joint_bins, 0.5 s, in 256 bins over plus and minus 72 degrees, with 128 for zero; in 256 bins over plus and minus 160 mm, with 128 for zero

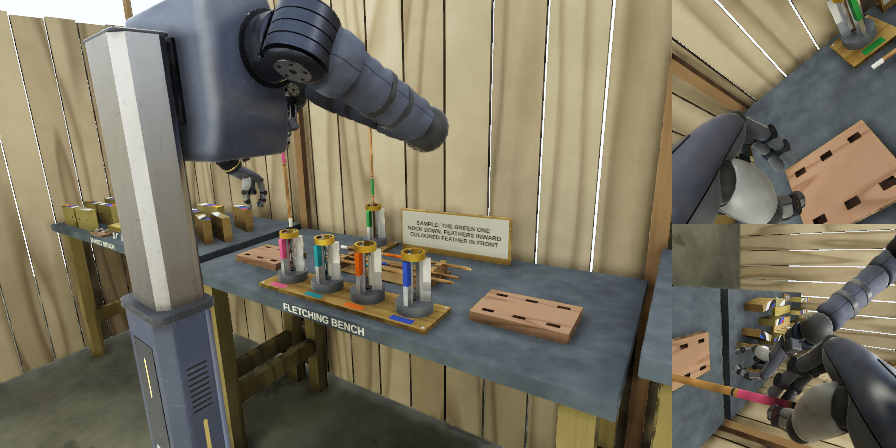R joints 61 11 -76 128 42 -64 -30, 334 169 1163, 62 40 -67, -55 83 -1, 4, tips 15 36 125, 24 55 126, 6 55 125, -10 42 58, -22 41 53. L joints 21 93 -63 123 20 -35 77, 393 404 966, 1 1 -100, -100 -6 -1, 28, tips 15 -25 125, 24 -68 126, 6 -69 126, -10 -40 66, -22 -39 60. Torso joints 842. Base. Camera -421 -744 1221, 70 67 -24, 68 -73 -6

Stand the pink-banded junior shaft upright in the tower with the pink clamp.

125 128 125 127 124 130 128 0 128 128 128 128 128 128 128 128 128 128 128 128 128 128 128 128 128 128 128 128 128 128 74 128 128 128 128 128 128 128 128 128 128 128 128 128 128 128 128 128 128 128
